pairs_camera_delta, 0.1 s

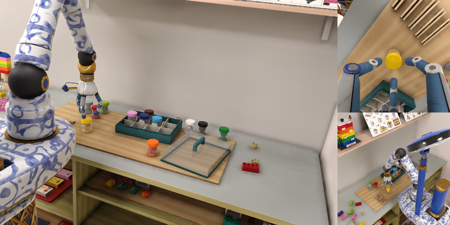R -360 0 1358, -9 93 36, 10 -35 93, 58, tips 0 -37 147, 32 18 146, -32 18 146. Base. Camera 625, 10 -93 -36

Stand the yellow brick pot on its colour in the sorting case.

position x=-2 y=+3 z=+1 rotation rx=+0.0 ry=+0.0 rz=+0.1 thumb thumb_x=+0 thumb_y=+0 thumb_z=+0 index index_x=+0 index_y=+0 index_z=+0 middle middle_x=+0 middle_y=+0 middle_z=+0 | base forward=+0 left=+0 turn_left=+0.0
